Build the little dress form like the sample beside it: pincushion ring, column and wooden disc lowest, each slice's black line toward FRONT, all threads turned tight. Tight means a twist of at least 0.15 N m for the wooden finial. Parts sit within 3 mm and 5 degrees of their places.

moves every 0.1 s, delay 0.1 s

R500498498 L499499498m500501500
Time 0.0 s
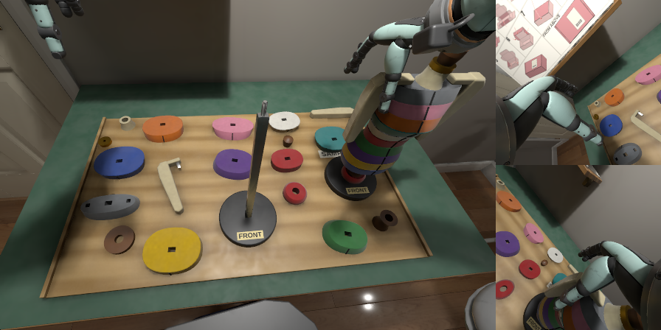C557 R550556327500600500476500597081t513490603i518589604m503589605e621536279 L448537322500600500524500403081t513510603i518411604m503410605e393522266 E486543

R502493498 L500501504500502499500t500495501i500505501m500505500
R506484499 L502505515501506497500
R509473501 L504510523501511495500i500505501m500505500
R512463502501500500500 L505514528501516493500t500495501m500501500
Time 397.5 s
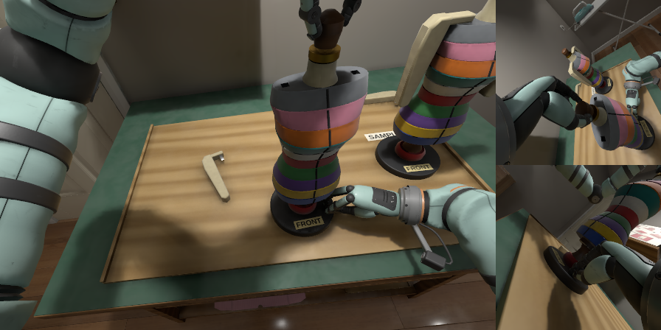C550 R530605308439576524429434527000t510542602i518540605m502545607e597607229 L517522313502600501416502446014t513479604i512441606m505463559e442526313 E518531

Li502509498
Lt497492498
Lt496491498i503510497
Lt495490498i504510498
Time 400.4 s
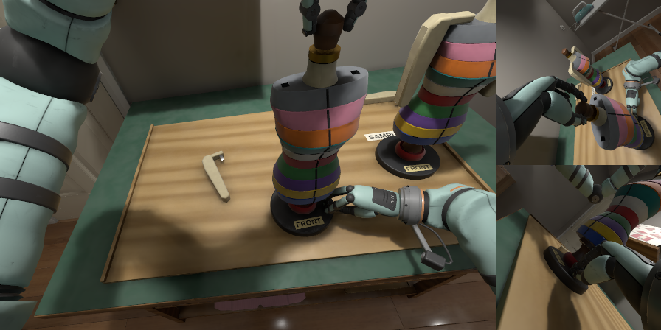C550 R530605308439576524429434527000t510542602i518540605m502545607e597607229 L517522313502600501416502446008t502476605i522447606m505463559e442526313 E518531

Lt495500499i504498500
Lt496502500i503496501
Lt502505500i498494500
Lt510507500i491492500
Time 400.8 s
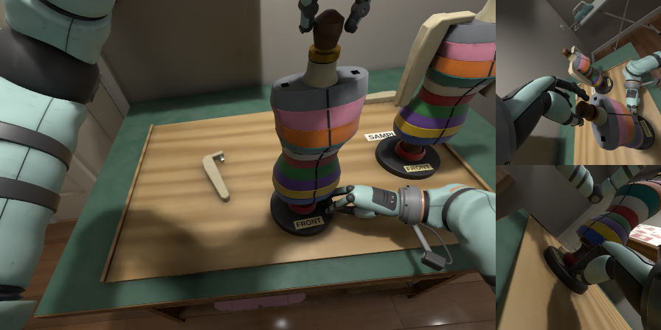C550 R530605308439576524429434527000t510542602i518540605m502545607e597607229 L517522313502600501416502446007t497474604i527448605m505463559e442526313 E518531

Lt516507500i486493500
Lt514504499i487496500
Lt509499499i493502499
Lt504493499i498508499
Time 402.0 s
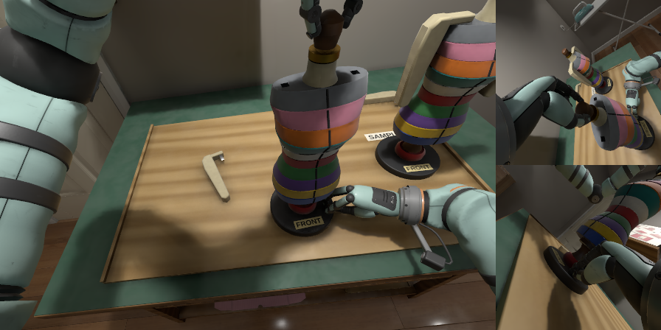C550 R530605308439576524429434527000t510542602i518540605m502545607e597607229 L517522313502600501416502446012t510478604i515443606m505463559e442526313 E518531

Lt497487499i503511498
Lt499487499i502511498
Lt496496500i503502500
Lt495499499i504499500
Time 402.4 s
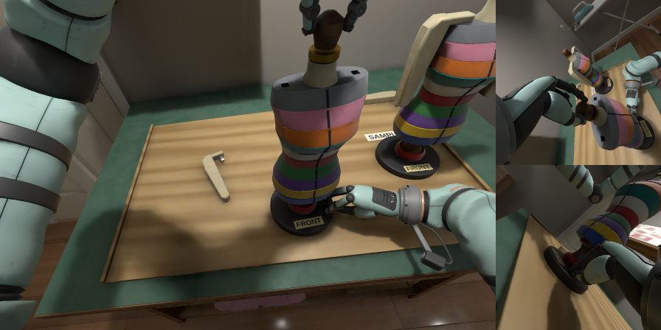C550 R530605308439576524429434527000t510542602i518540605m502545607e597607229 L517522313502600501416502446007t501475605i523447606m505463559e442526313 E518531

Lt496500499i504497500
Lt500503500i501495500
Lt507507500i494492500
Lt514508500i487492500
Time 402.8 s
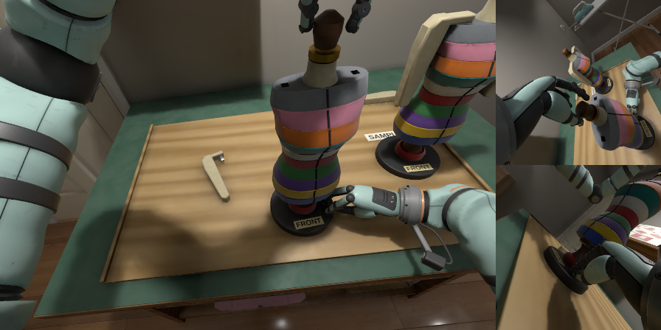C550 R530605308439576524429434527000t510542602i518540605m502545607e597607229 L517522313502600501416502446007t496474604i528447606m505463559e442526313 E518531

Lt515506500i485495500
Lt511501499i490500499
L499500501t505495499i496506499
Lt502490499i500510499
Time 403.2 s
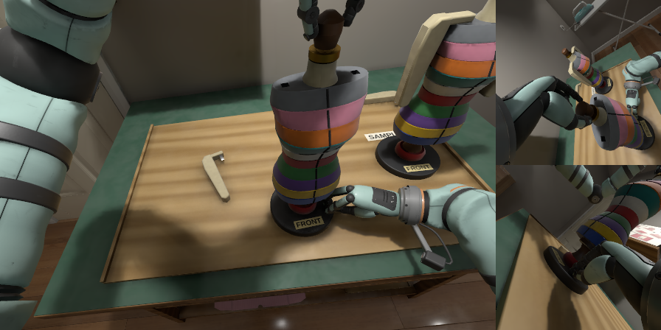C550 R530605308439576524429434527000t510542602i518540605m502545607e597607229 L517522313502600501416502446018t512481605i513439606m505463559e442526313 E518531

Lt501490499i501511499
Lt498492498
Lt497492498i502509498
Lt496491498i504510498
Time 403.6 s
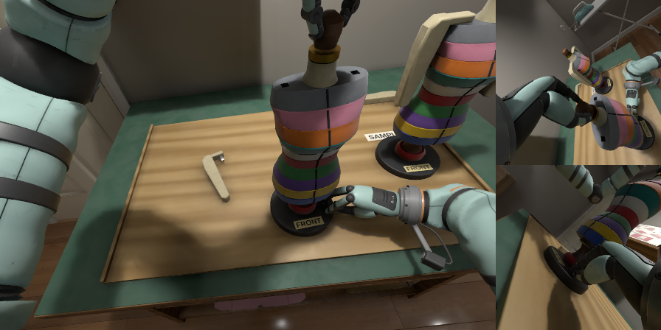C550 R530605308439576524429434527000t510542602i518540605m502545607e597607229 L517522313502600501416502446013t513478605i512442606m505463559e442526313 E518531

Lt495490498i505510497
Lt495489498i505511497
Lt495488498i504511497
Lt496487499i503511498
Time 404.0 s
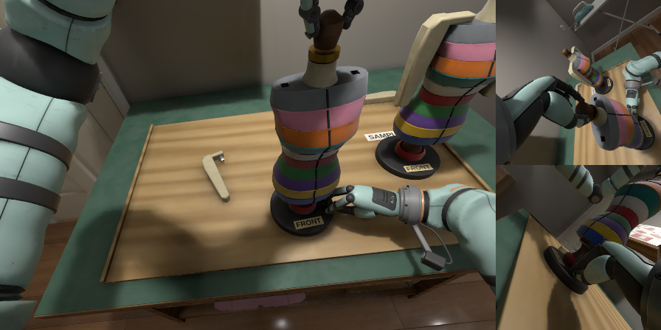C550 R530605308439575524429434527000t510542602i518540605m502545607e597607229 L517522313502600501416502446012t507477604i518444606m505463559e442526313 E518531

Lt498487499i502511498
hold
Lt496498500i504500500
Lt495501499i505498500
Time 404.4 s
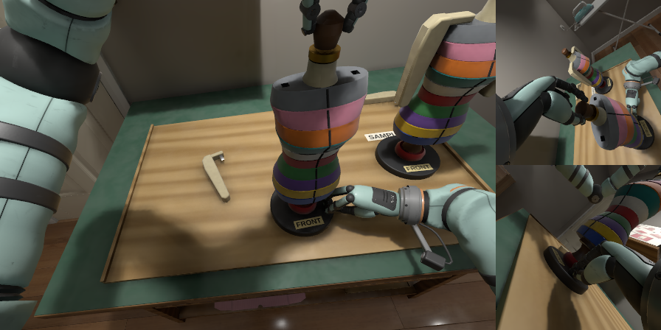C550 R530605308439576524429434527000t510542602i518540605m502545607e597607229 L517522312502600501416502446006t500474605i524448606m505463559e442526313 E518531

Lt497502499i503496500
Lt504505500i497493500
Lt511508500i489492500
Lt516507500i485493500
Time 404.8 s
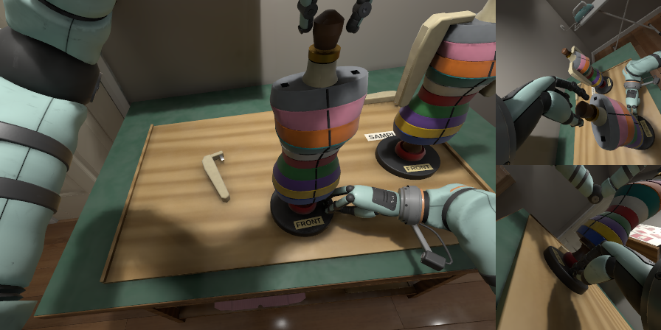C550 R530605308439576524429434527000t510542602i518540605m502545607e597607229 L517522313502600501416502446009t497476604i527445606m505463559e442526313 E518531

Lt513503500i488498500
Lt508498499i494503499
Lt503492499i499509499
Lt501489498i501511498
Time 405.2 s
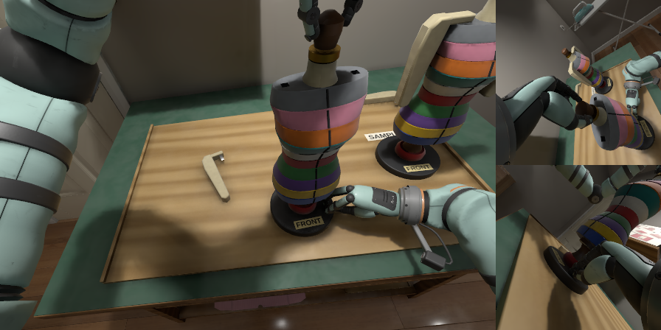C550 R530605308439576524429434527000t510542602i518540605m502545607e597607229 L517522313502600501416502446018t512481605i513439606m505463559e442526313 E518531

Lt498491499i501510499
hold
Lt496492498i503509498
Lt495491498i504510498
